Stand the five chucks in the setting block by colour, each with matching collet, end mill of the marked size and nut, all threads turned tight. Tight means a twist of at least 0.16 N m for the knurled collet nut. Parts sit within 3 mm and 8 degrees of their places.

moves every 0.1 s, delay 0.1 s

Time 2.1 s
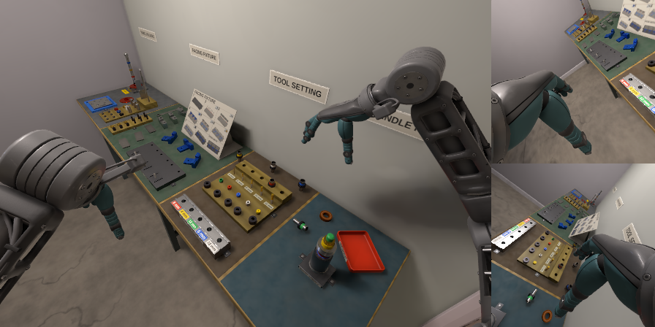C540 R549580359501600499433501574096t515488623i521606624m504606625r487607622e621591304 L431591319500600500567500426096t515512623i521394624m504394625r487393622e416576221 E457540

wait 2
Li501500500r500511501
Li502500500m501500500r500542494
Li502500500m502500500r502564467
Lr503552448
Lr503524455
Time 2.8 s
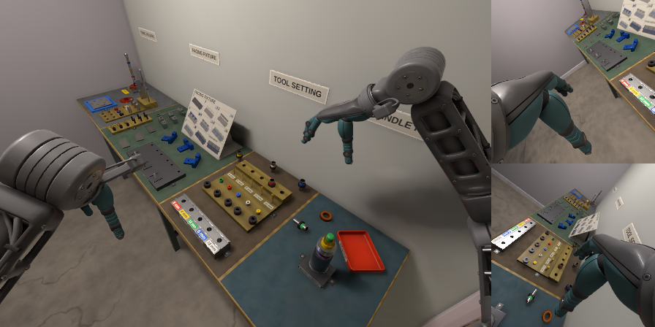C540 R549580359501600499433501574096t515488623i521606624m504606625r487607622e621591304 L431591319500600500567500426096t515512623i523394624m505394625r488449604e416576221 E457540

Li501500500r501503475
Lr500500492
Lt500499500i500501500m500501500r500500496
R499500496 Lt500488501i500515501m500512500
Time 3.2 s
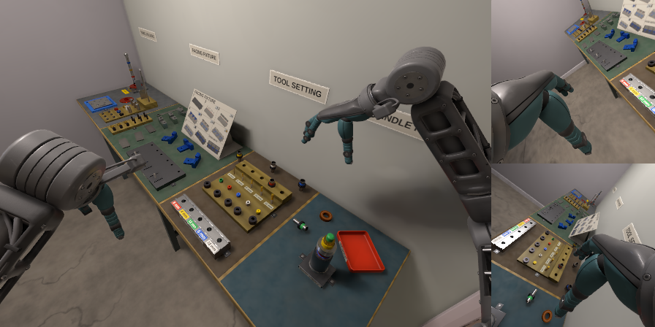C540 R549580359501600499433501574096t515488623i521606624m504606625r487607622e621591304 L431591319500600500567500426096t515512623i524395624m506394625r490460567e416576221 E457540

R498500490 Li500515501
R496500480 Lt500486501i500513500m500512500
R494501472 Lt500488500i500511500m500512500
R492501465 Lt500487500i500512500m500512500
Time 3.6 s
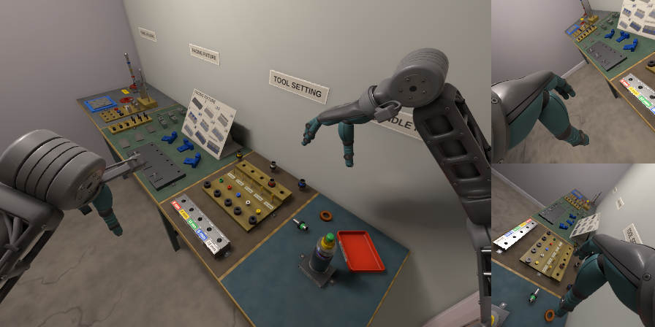C540 R548580354501600499433501574096t515488623i521606624m504606625r487607622e621594304 L431591319500600500567500426074t515498624i524411625m506407625r490460566e416576221 E457540

R491501459 Lt500487500i500512500m500512500
R492500458 Lt500488500i500512500m500512500
R492501461 Lt500490500i500510500m500512500
R493501470 Lt500491500i500505500m500507500
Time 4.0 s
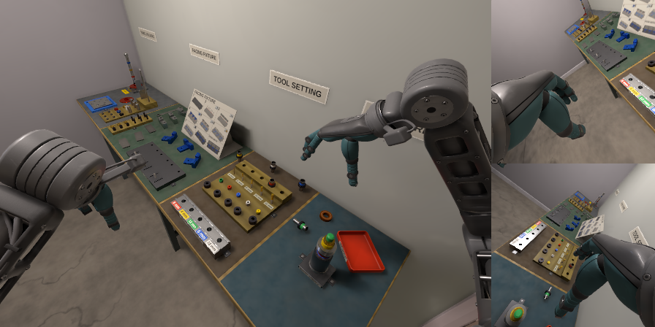C540 R544580338500600500433501574096t515488623i521606624m504606625r487607622e620597303 L431591319500600500567500426043t515483624i524426625m506423625r490460566e416576221 E457540

R495501477 Lt500498500i500503500m500505500
R497500486 Lt500497500m500503500
Lt500497499i500503499m500503499
Lt501487497i499507498m500506498r500499498
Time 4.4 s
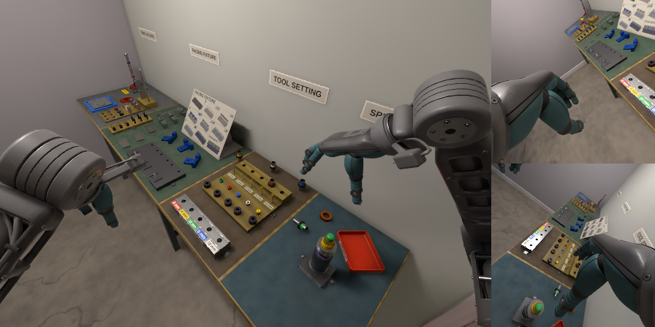C540 R542580329500600499433501574096t515488623i521606624m504606625r487607622e620597303 L431591319500600500567500426032t515477624i524431625m506430625r490460566e416576221 E457540

Lt500496499i500502499m500502499r500499500
Lt500492498i500504499m500504499r500499498
R500499500 Lt499506501i501496501m501497501r500500501
R500497500e502495499 L500497500e500497500
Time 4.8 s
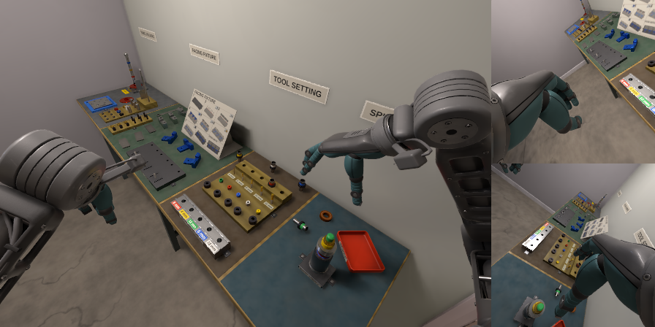C540 R542580330500600499433501574096t515488623i521606624m504606625r487607622e620597303 L431591319500600500567500426019t515469622i523435624m506434624r490459564e416576221 E457540

R500492500e502490499 L500491500t500507502e500491500
R500486500e501485499 L500485500t500503501e500485500
R500480500e500480500 L500480500e500480500
R500475500e500475501 L500476500e501477501
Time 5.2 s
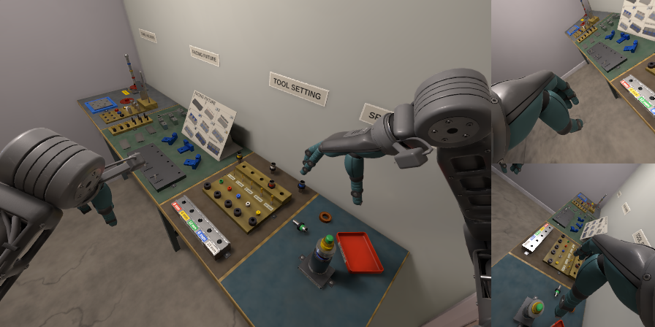C540 R544579328500600499434501575096t515488623i521606624m504606625r487607622e621595301 L432590319500600500566500425030t515476624i524431625m507431625r490459566e416575222 E457540

R500472500e500472502 L500472500e501475501
R500474500e500475501 L500474500e501476501
R500476500e500476500 L500476500e500476500
R500478500e500477500 L500478500e500477500
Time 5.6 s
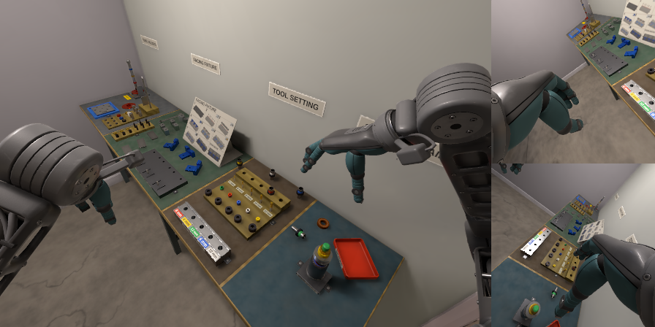C539 R543576333500600499432501574096t515488623i521606624m504606625r487607622e622591307 L432586322500600500567500426030t515476624i524431625m507431625r490459566e418572224 E457540

R500479500e500478500 L500479500e500479500
R500480500e500480500 L500481500e500481500
R500480500e499481500 L500481500e500480500
R500479500e499479500 L500479500e500478500
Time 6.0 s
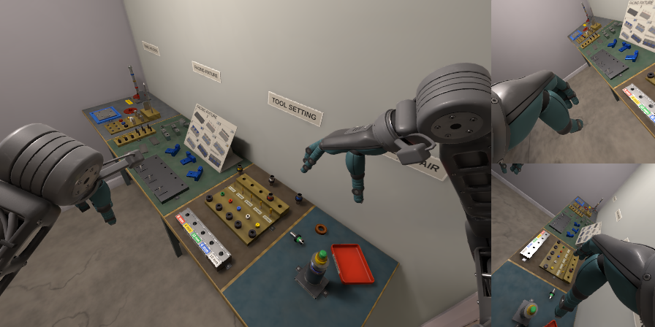C540 R544579330500600499433501574096t515488623i521606624m504606625r487607622e622595304 L432590320500600500567500426030t515476624i524431625m507431625r490459566e417576223 E457540

R500478500e500478500 L500478500e500478500
R500479500e500478500 L500479500e500479500
R500479500e500479500 L500479500e500479500
R500479500e500479500 L500479500e500479500
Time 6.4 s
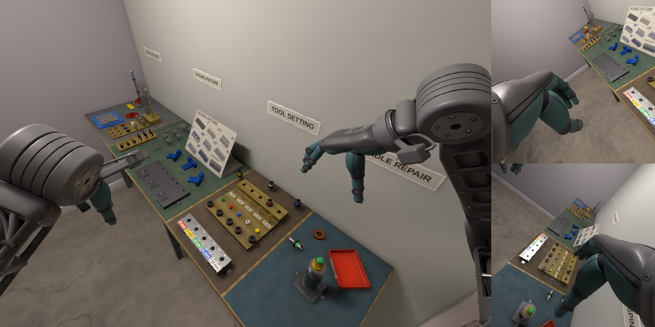C540 R543576330501600499432501573096t515488623i521606624m504606625r487607622e621592305 L431587319500600500568500427030t515476624i524431625m507431625r490459566e418573221 E457540

R500479500e500479500 L500479500e500479500
R500480500e500480500 L500480500e500480500
R500480500e500480500 L500480500e500480500
R500480500e500480500 L500480500e500480500
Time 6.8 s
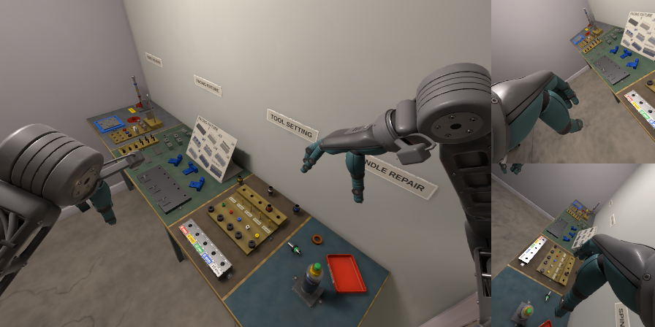C540 R542580332500600499432501573096t515488623i521606624m504606625r487607622e620596307 L431591321500600500568500426030t515476624i524431625m507431625r490459566e417576224 E457540

R500480500e500480500 L500480500e500480500
R500482500e500482499 L500482500e500481500
R500486500e499487498 L500486500e499483499
R500492500e499492498 L500492500e499489499
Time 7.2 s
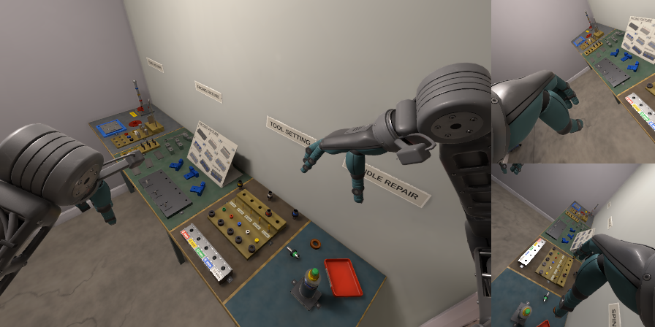C540 R546576330500600499433501574096t515488623i521606624m504606625r487607622e624593304 L434587319500600500567500426030t515476624i524431625m507431625r490459566e420573222 E457540

hold
hold
hold
hold
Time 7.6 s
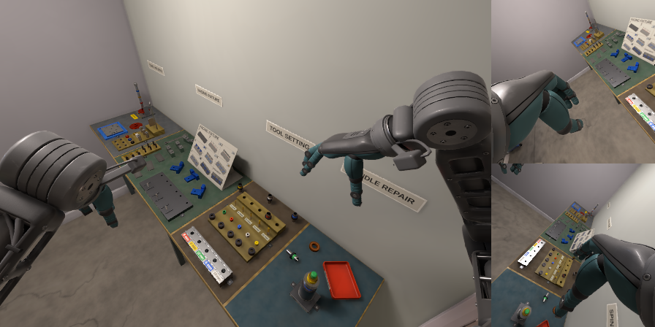C540 R539582334501600499432501573096t515488623i521606624m504606625r487607622e617598308 L428593323500600500568500427030t515476624i524431625m507431625r490459566e414578225 E457540

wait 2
L500500500
L500502500500501499500
L499505499500502498500
L498508498500503496500e498513497
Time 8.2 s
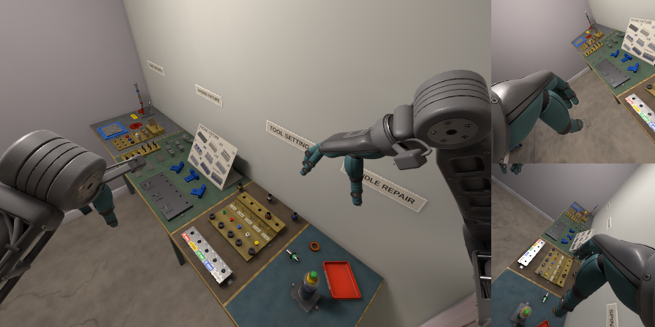C540 R539581334500600499432501573096t515488623i521606624m504606625r487607622e617598308 L428592323500600500567500426030t515476624i524431625m507431625r490459566e414578225 E457540

L498511497500503495500e498518496
L497514496501504494500e497523494
L495516495501505493500e496525491
L493518493501506492500e496529489
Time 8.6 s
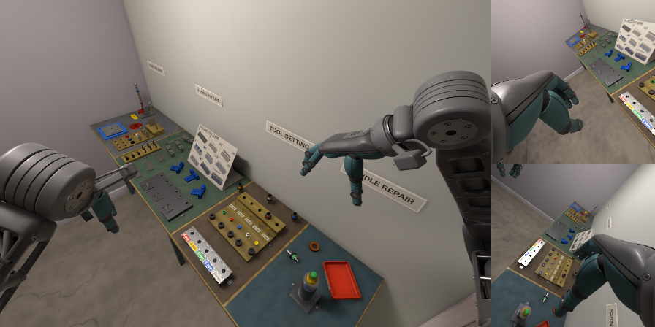C540 R539582334500600499432501573096t515488623i521606624m504606625r487607622e617599308 L427598322508600500563495423030t515476624i524431625m507431625r490459566e413587222 E457540

L492520492502506491500e497531488
L488523490503505491500e498536485
L485525488503504491500e499537482
L482528485504504491500e501540479
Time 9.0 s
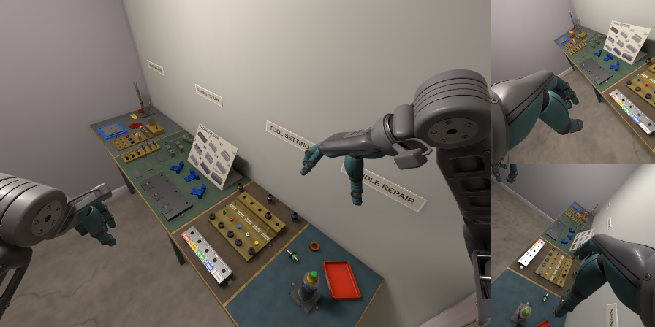C540 R539581334500600499432501573096t515488623i521606624m504606625r487607622e617598308 L424606318520598502556490418030t515476624i524431625m507431625r490459566e412601217 E457540

L477530482504503491500e502541475
L473532478505502492500e504542471
L470534474505501493500e506542468
L467536469505500494500e508541465
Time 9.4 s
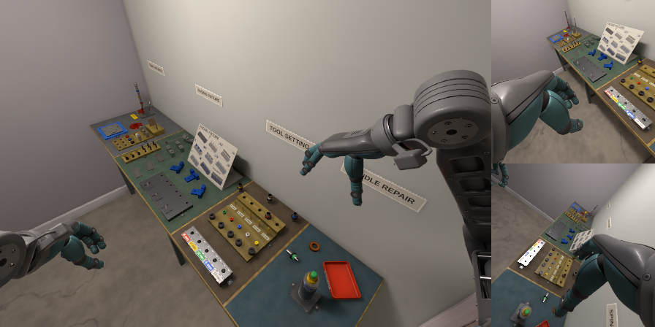C540 R539581334500600499432501573096t515488623i521606624m504606625r487607622e617598308 L415618311532594508552490415030t515476624i524431625m507431625r490459566e413617205 E457540

L464539464504498496500e510540462
L463540459504497497500e513537460
L462541454503496499500e515534457
L461541450503496501500e516530455
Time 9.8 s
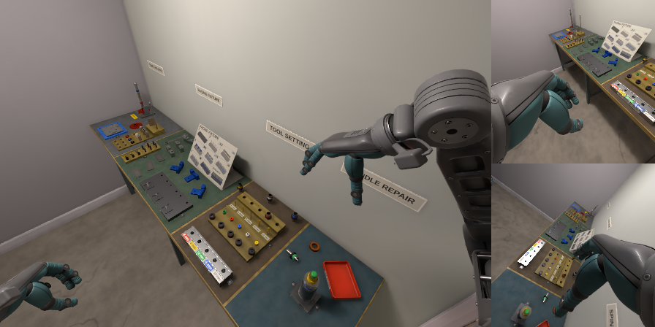C540 R539581334500600499432501573096t515488623i521606624m504606625r487607622e617598308 L401633296537592514553492416030t515476624i524431625m507431625r490459566e418633189 E457540

L461541445501495503500e517527454
L463539441500495504500e518523454
L466537438499494505500e519519454
L468534436498494507500e519514454
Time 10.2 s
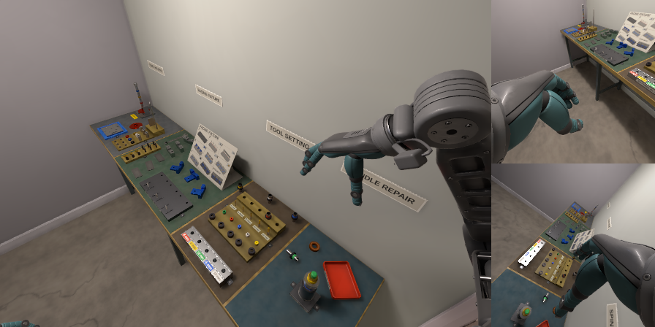C540 R539581334500600499432501573096t515488623i521606624m504606625r487607622e617598308 L385649273532593519559496419030t515476624i524431625m507431625r490459566e425642171 E457540

L471530435496495508500e519510456
L473526436495496508500e518506459
L476521438494496508500e517504461
L479517440494497509500e516501463
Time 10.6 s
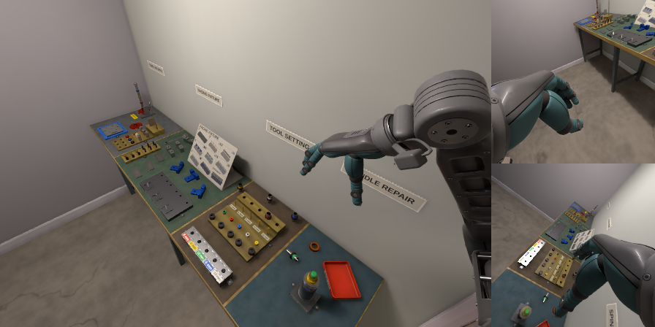C540 R539581334500600499432501573096t515488623i521606624m504606625r487607622e617598308 L375660250522596517564498423030t515476624i524431625m507431625r490459566e431645157 E457540

L482513444494498509500e515499466
L485510449493498508500e513497469
L488507455493498507500e511496474
L490504461494499507500e510496477
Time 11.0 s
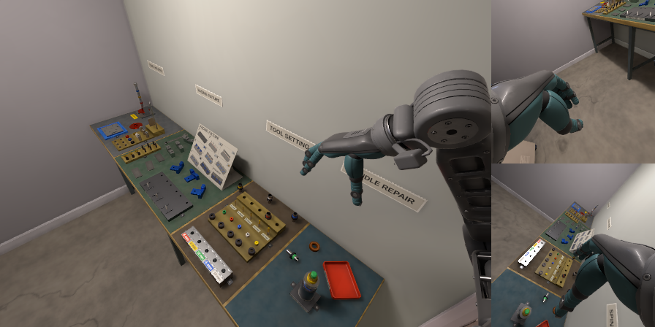C540 R539581334500600499432501573096t515488623i521606624m504606625r487607622e617598308 L366666225509599508568500426030t515476624i524431625m507431625r490459566e439645141 E457540

L492503467495500506500e509496481
L494502473496500504500
L495500480497500503500
L497500487498500502500
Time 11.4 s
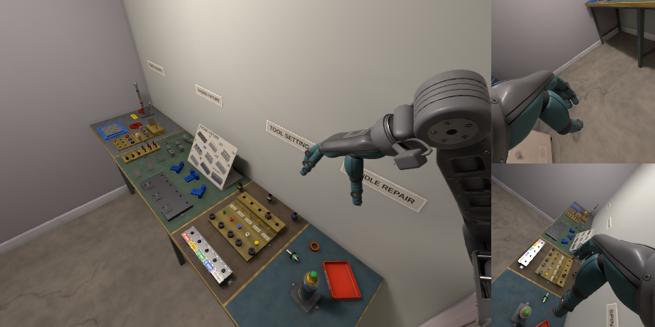C540 R539581334500600499432501573096t515488623i521606624m504606625r487607622e617598308 L363667213502600502568500427030t515476624i524431625m507431625r490459566e441644135 E457540

L498500494
hold
hold
hold
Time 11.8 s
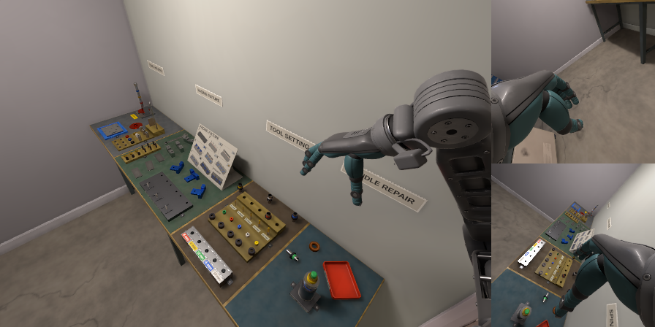C540 R539581334500600499432501573096t515488623i521606624m504606625r487607622e617598308 L362667209500600501568500427030t515476624i524431625m507431625r490459566e442643133 E457540

hold
B500500497
B501500491
B503500483
B504500475
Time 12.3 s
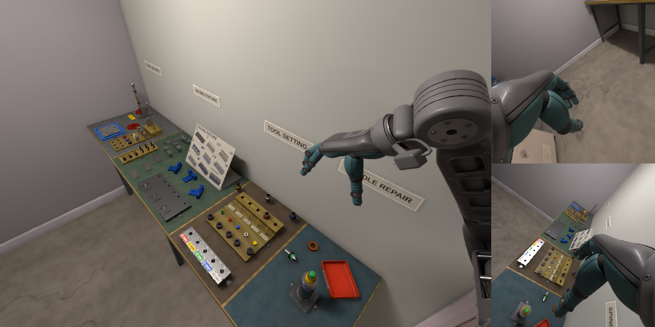C540 R540581334501600499433501574096t515488623i521606624m504606625r487607622e617598308 L362667210500600500567500426030t515476624i524431625m507431625r490459566e442643133 E457540

B505500468
B505500461
B507501455
B507501448
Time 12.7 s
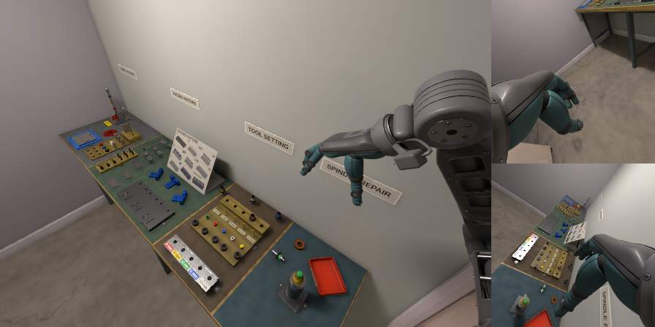C540 R548580328500600499435501576096t515488623i521606624m504606625r487607622e625597299 L366666210500600500565500424030t515476624i524431625m507431625r490459566e443641131 E457540

B508501442
B509501436
B510502432
B510503427
